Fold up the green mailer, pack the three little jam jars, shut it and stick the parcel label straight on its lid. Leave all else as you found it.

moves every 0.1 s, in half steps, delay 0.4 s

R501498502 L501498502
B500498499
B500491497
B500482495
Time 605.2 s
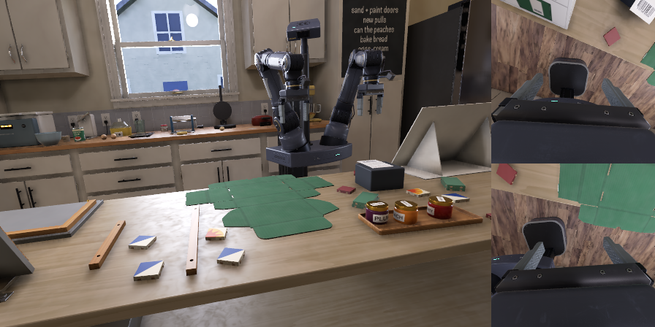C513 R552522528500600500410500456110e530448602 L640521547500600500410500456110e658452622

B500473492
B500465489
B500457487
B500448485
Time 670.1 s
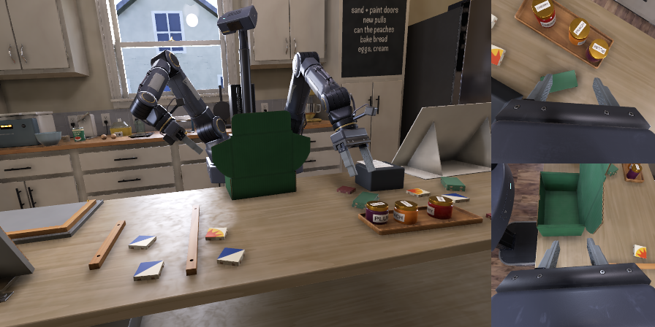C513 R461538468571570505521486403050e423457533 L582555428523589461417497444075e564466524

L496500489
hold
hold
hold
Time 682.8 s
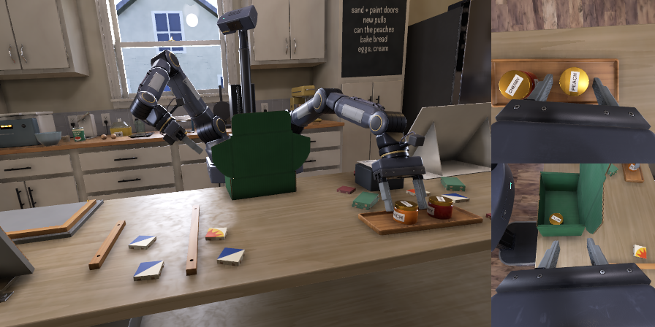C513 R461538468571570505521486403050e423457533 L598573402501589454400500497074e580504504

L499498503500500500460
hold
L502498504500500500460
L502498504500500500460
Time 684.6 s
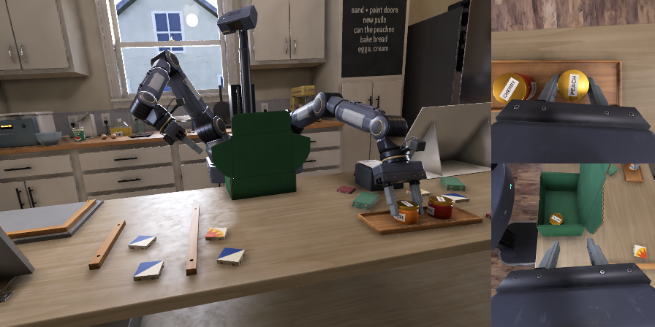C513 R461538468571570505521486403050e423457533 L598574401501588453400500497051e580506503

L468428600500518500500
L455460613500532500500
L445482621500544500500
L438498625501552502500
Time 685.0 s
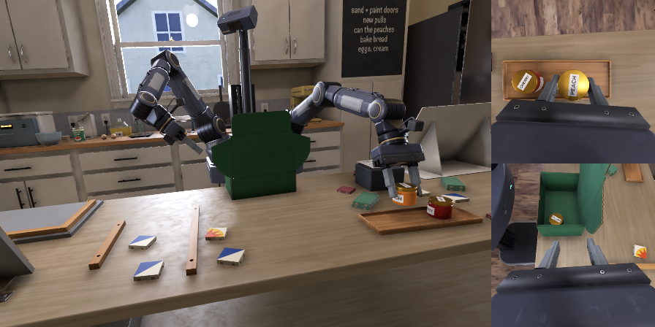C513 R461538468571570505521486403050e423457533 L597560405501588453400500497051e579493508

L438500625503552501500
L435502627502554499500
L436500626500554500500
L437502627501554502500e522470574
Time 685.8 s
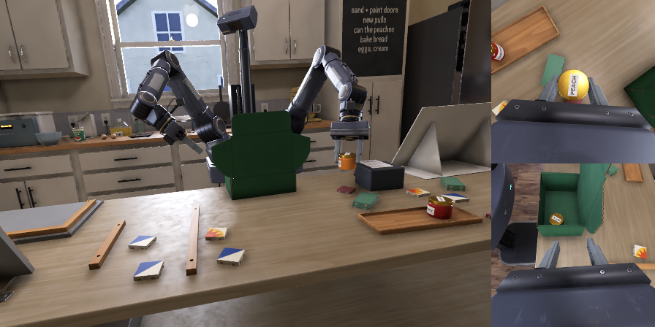C513 R461538468571570505521486403050e423457533 L576550452476588459414501552051e590459544

L431500615501552502500
L410500581501540502500
L386500537501526502500
L374500494
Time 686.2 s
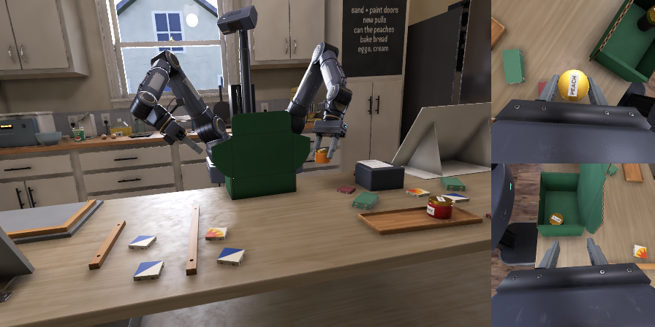C513 R462538468571570505521486403050e423457533 L564551478463588471440501580051e593454559

L373500471500504500500
L371498463
L373498464
L382508466
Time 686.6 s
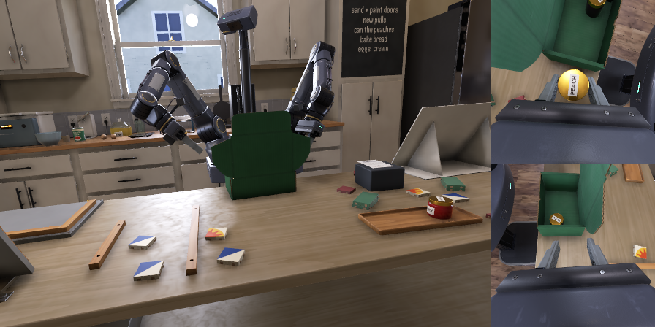C513 R462538468571570505521486403050e423457533 L546551495456588483465501594051e591452564

L400526470
L438554482
L473576492
L496580497
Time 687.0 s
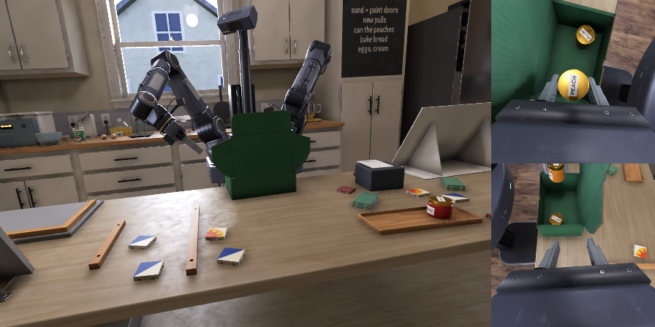C513 R461538468571570505521486403050e423457533 L519551489456588484467500594051e582453550

L500570500
L496556502
L496542502500500500513
L498522501
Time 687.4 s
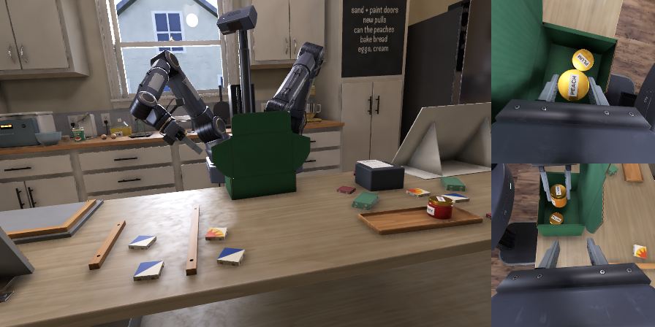C513 R461538468571570505521486403050e423457533 L504561485456588484467500594051e572458536

hold
hold
hold
hold
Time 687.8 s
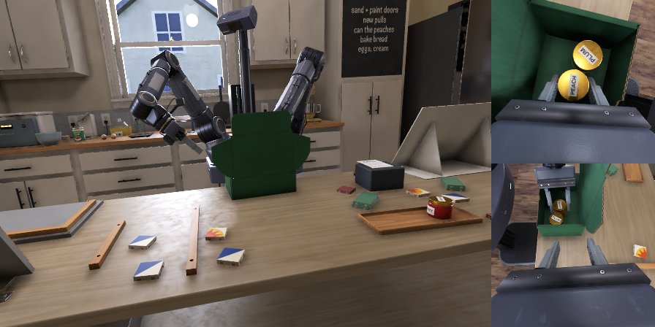C513 R461538468571570505521486403050e423457533 L503574484456588484466500594051e569463528

hold
hold
L503498501
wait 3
L501480502
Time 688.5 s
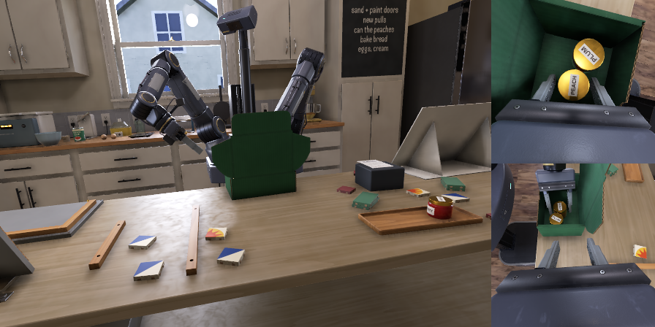C513 R461538468571570505521486403050e423457533 L503575484456588484466500594064e569464527

L501458502
L501426502e505466547
L507406505e510458561
L534412513e533462569
L571438523e554474566
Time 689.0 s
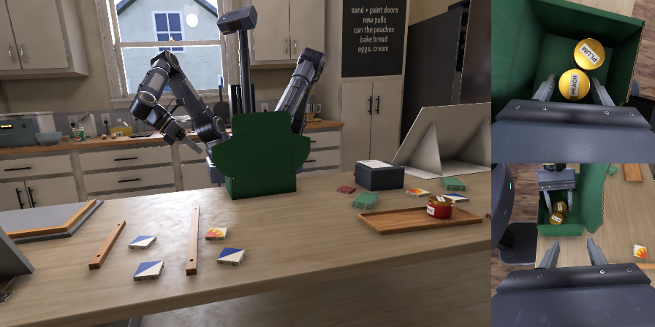C513 R461538468571570505521486403050e423457533 L504574484456588484466500594064e569464528

L601470531e568484566
L618488536e568490566
L624498540
L623500538
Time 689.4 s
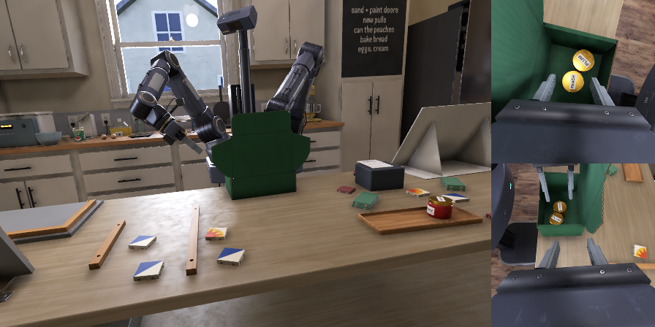C513 R461538468571570505521486403050e423457533 L506557485456588484466501594064e573456540

L623502533500498500500
L624502523500494500500
L617502489500484500500
L612504450500472500503
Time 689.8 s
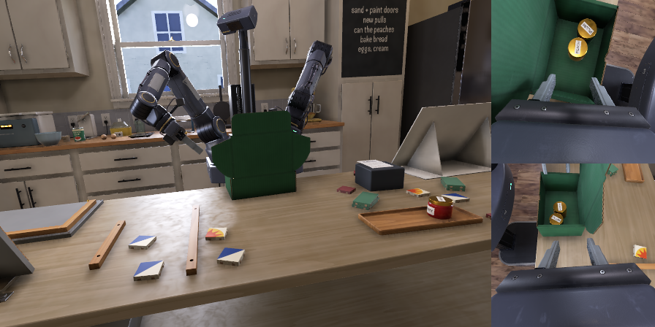C513 R461538468571570505521486403050e423457533 L529553491456588484466500594064e587453554

L599506419498462501500
L587508405496458502504
L585508397496456502500
L582506396496454502500
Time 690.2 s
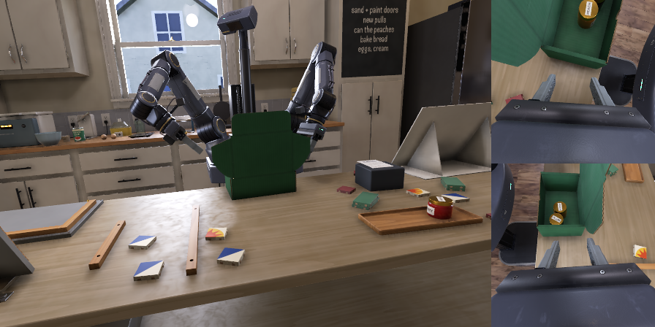C513 R461538468571570505521486403050e423457533 L553553494456588481462501592064e594453565

L584506395496454502500
L584506395496454500503
L585506397496454500500
L585504397494454501500
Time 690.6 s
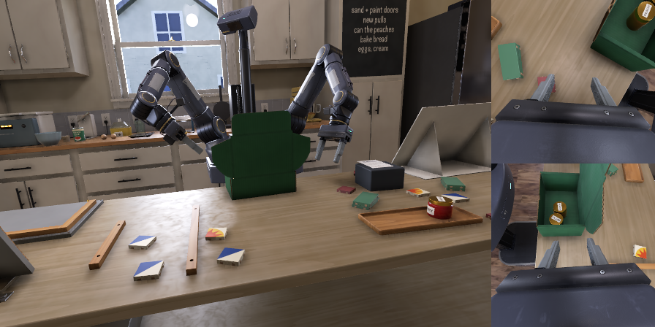C513 R462538468571570505521486403050e423457533 L572555476462587469438501578068e597457557

L585504397495454503500
L583504398496456502503
L585506397496454502500
L585506397496454500500
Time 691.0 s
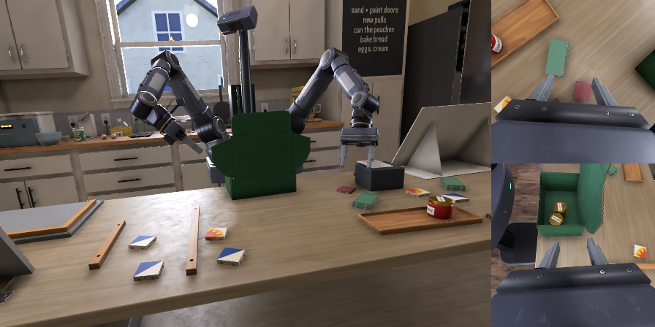C513 R462538468571570505521486403050e423457533 L590557454473586456416501554071e599463545

L584504400494454501500
L579504407494458501500
L550502441496474500500
L518498474497488499500
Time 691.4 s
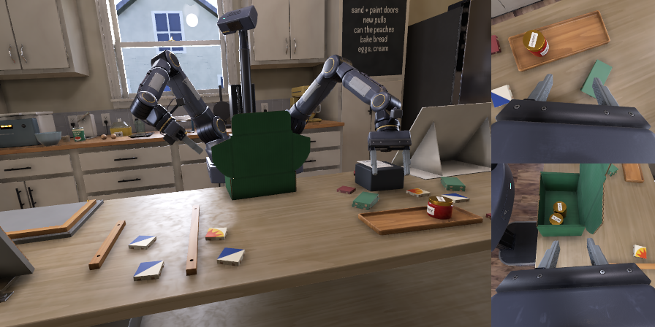C513 R462538468571570505521486403050e423457533 L605558435485585449404501529074e597473531

hold
hold
hold
hold
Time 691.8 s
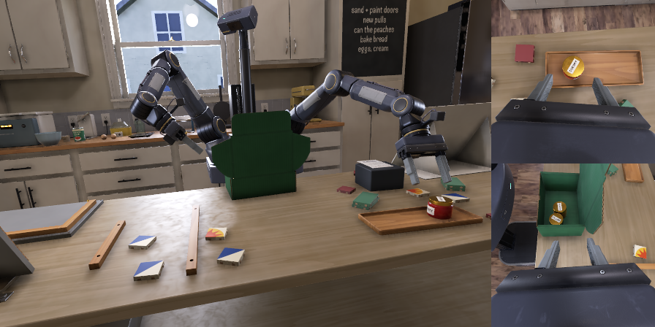C513 R462538468571570505521486403050e423457533 L622560415501583445400500499074e594487517

hold
L497500504
hold
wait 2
L500516488
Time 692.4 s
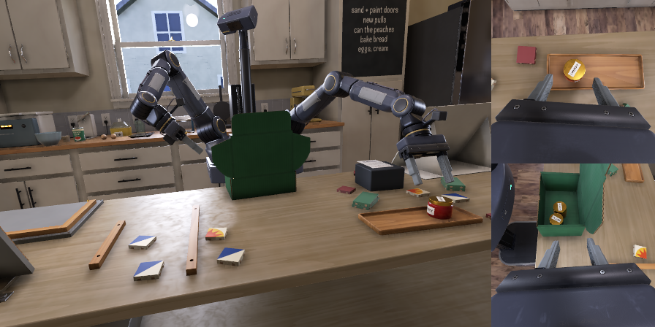C513 R462538468571570505521486403050e423457533 L622559414502583444400500497074e594487517

L501534477
L501550472
L503546471
L501544472
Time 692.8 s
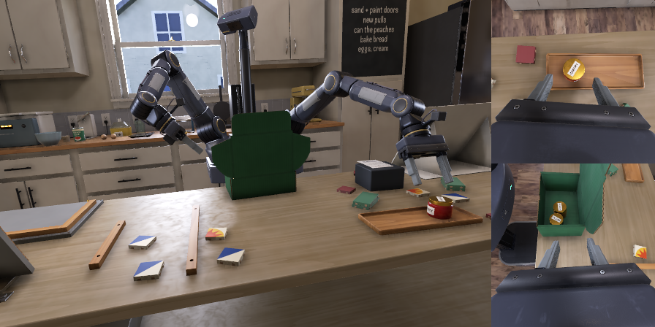C513 R462538468571570505521486403050e423457533 L622559414502583444400500497074e594487517

L502542474
L500528484
hold
hold
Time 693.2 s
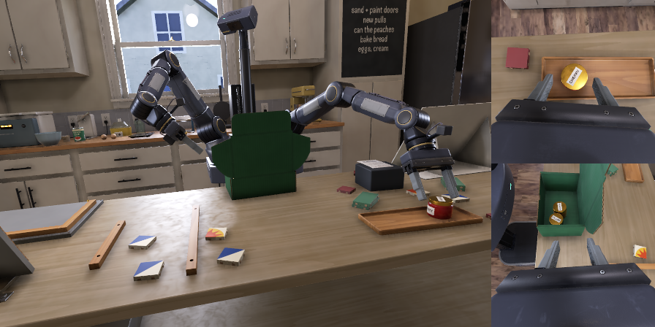C513 R462538468571570505521486403050e423457533 L622569408502583444400500497074e594497512

L499496503500500500460
L499498503500500500460
L499498503500500500460
L499498503500500500460
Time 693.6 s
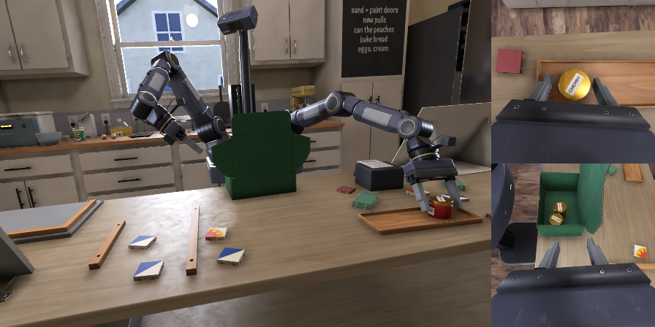C513 R462538468571570505521486403050e423457533 L622574405502583444400500497074e593506509

L501498502500500500460
L501498502500500500490
L502498504500500500490
L499498503500500500490
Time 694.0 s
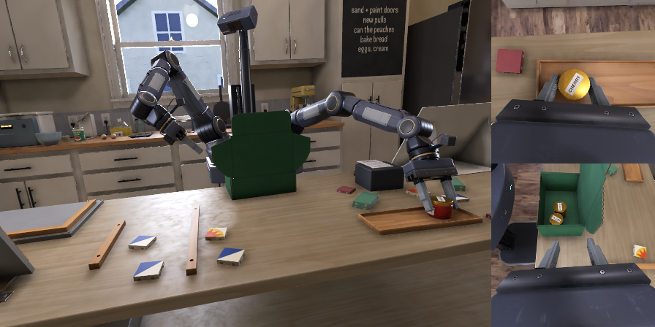C513 R462538468571570505521486403050e423457533 L622574405502583444400500497054e593506509

hold
L499498503
hold
hold
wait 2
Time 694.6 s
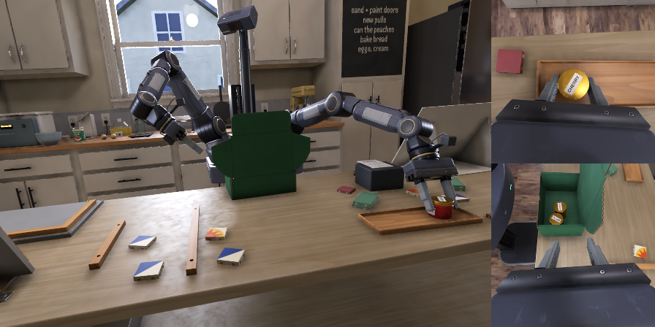C513 R462538468571570505521486403050e423457533 L622574405502583444400500497051e593506508

hold
L500498504
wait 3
L499476503
L499452507
L495418523
L489402547500502500500e490398540
L474402573498508501500
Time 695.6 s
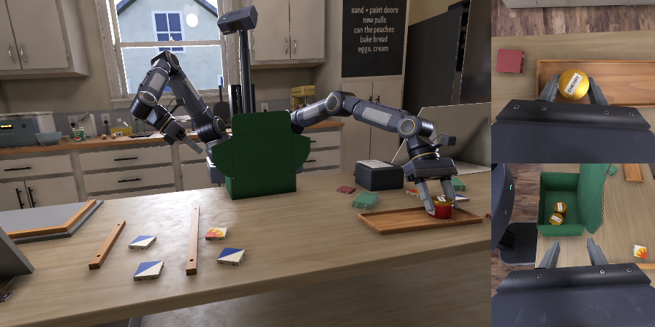C513 R462538468571570505521486403050e423457533 L622574405502583444400500497051e593506509

L458426594500518500500
L435458606500532500500
L420482605503544501500
L413496604501550502500
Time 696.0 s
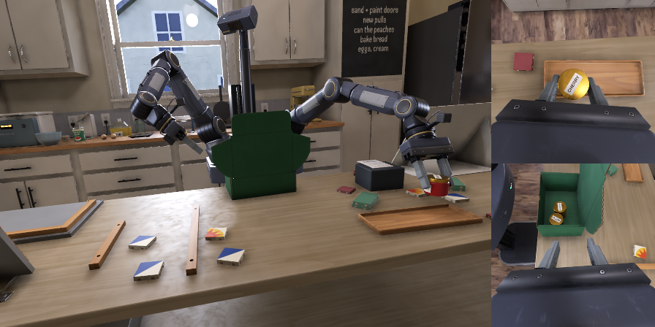C513 R462538468571570505521486403050e423457533 L621557411501583444400500498051e593493513

L410500606501554502500
L409500609500556500500
L406500608500556500500
L407500610500554500500
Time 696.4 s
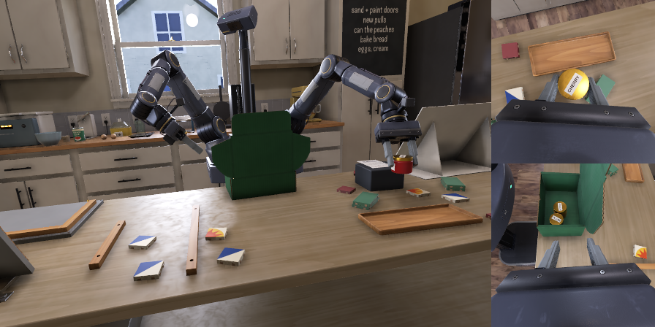C513 R461538468571570505521486403050e423457533 L610550429491583445401500517051e594471531

L409502609501554502500
L412500610501554502500
L412500610503554501500
L410500611502556499500
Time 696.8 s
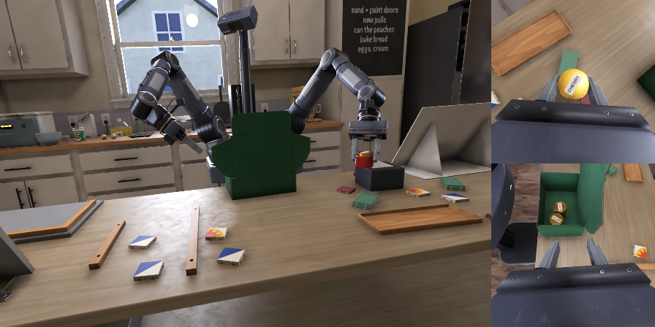C513 R462538468571570505521486403050e423457533 L589550453469583453417501556051e599463547

L410500611500556500500
L409500604501552502500
L402500592501546502500
L390500553500534500500
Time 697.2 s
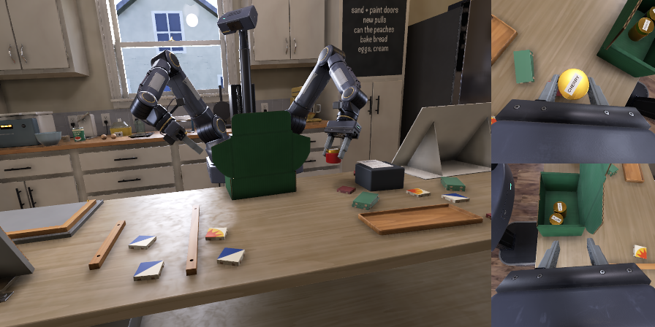C513 R462538468571570505521486403050e423457533 L571550476454583468443500582051e600458558

L377498517500520500500
L372498487e471502443
L376500477e464504433
L389512476e464510429
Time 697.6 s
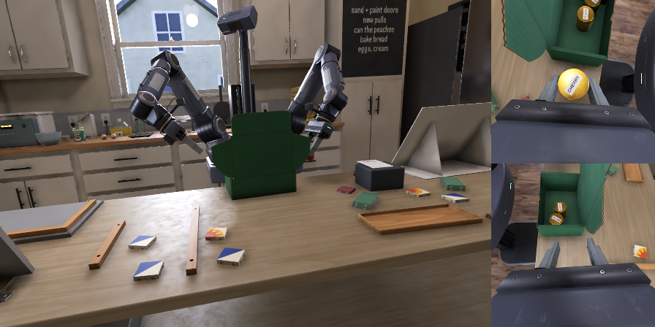C513 R462538468571570505521486403050e423457533 L552551495446583485474500597051e597455565

L406530478e464518426
L442558486
L477578495
L497578499
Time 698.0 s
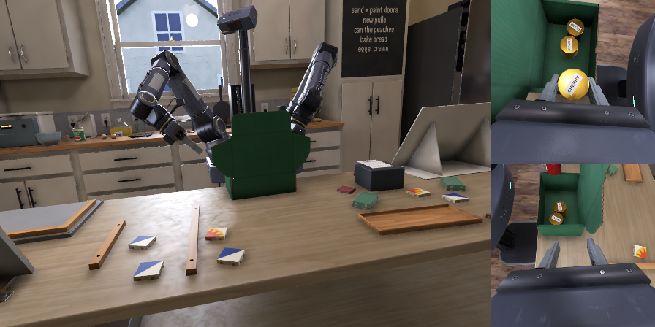C513 R461538468571570505521486403050e423457533 L527551493446583489480500598051e592455555

L500568500
L497552499
L496540500500500500513
L498520501
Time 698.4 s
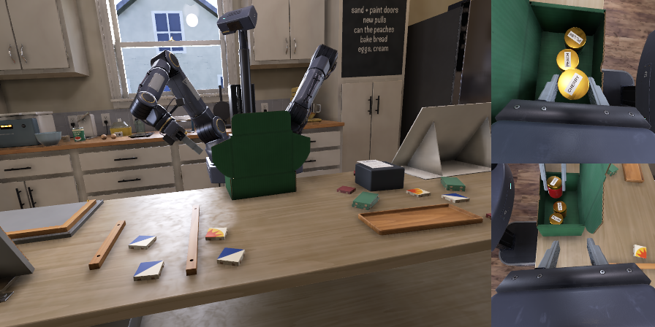C513 R461538468571570505521486403050e423457533 L516564491445583489480500598051e587460541

hold
hold
hold
hold
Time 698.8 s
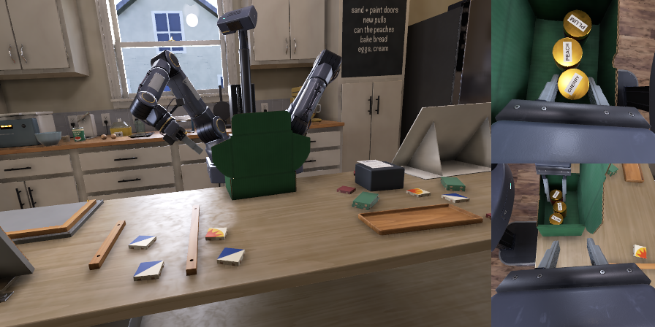C513 R461538468571570505521486403050e423457533 L515574491445583489480500598051e587466532

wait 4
L500500500
hold
hold
hold
L502480504
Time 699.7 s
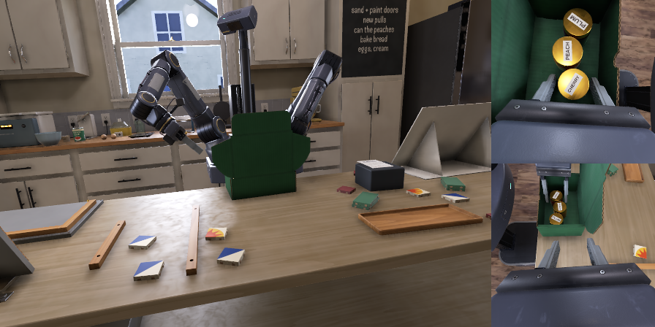C513 R461538468571570505521486403050e423457533 L515574491445583489480500598064e587467531

L502456504
L501422502
L503402501503496501500
L520406503517476507500
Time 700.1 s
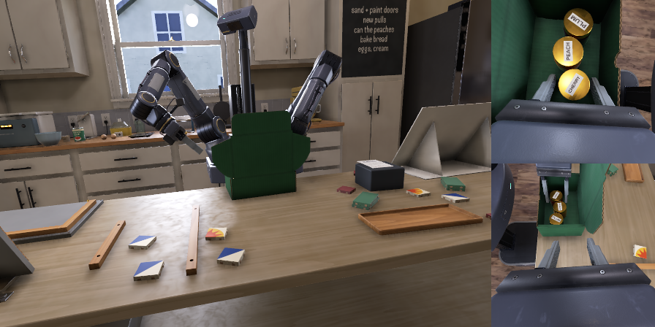C513 R461538468571570505521486403050e423457533 L515574490445583489480500598064e587467531

L540428506536452512497
L557450505551432518500
R503496501502500499500 L563466507557424521500
R507484496505500493500 L567474507560418522500
